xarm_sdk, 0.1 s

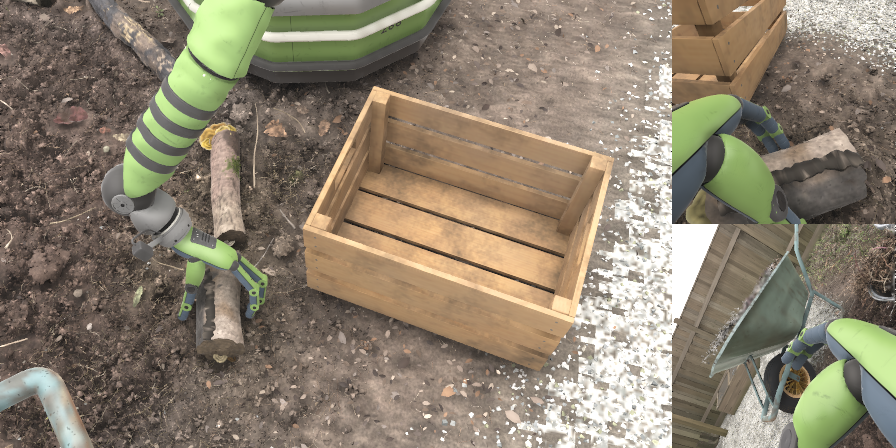R 691 19 530, -19 98 1, 97 19 -13, 118, tips 15 -28 141, 23 110 144, 6 110 144. L 539 594 37, 23 36 -90, 89 -45 4, 95, tips 15 15 145, 23 -94 144, 6 -96 144. Camera 627 1106 1096, -27 -44 -85, -85 53 0
right.set_servo_cartesian([691.1, 18.6, 529.8, -85.0, -82.4, 6.2])
right.set_gripper_position(850)
right.move_thumb(15.1, -27.7, 140.8)
right.move_index(23.2, 110.2, 143.8)
right.move_middle(6.2, 110.4, 143.8)
left.set_servo_cartesian([539.0, 594.3, 37.3, 177.2, -25.1, 64.3])
left.set_gripper_position(681)
left.move_thumb(15.3, 14.5, 145.2)
left.move_index(23.0, -94.0, 143.8)
left.move_middle(6.1, -96.2, 143.6)

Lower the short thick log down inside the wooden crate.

right.set_servo_cartesian([691.1, 18.7, 529.6, -84.8, -82.4, 6.1])
left.set_servo_cartesian([540.2, 594.1, 36.5, 176.7, -25.2, 64.5])
left.set_gripper_position(565)
left.move_thumb(15.3, 1.5, 144.2)
left.move_index(23.0, -82.0, 143.8)
left.move_middle(6.1, -98.2, 143.6)
